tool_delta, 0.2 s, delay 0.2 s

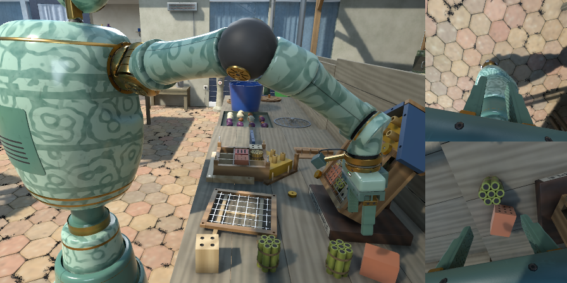R 325 364 527, 13 99 -2, 12 1 99, 74. L -485 352 1243, 1 100 -1, 100 -1 0, 29. Base. Camera 514, 0 34 94, 100 -1 0

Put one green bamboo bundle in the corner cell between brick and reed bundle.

R530499509499514486500 L500500500
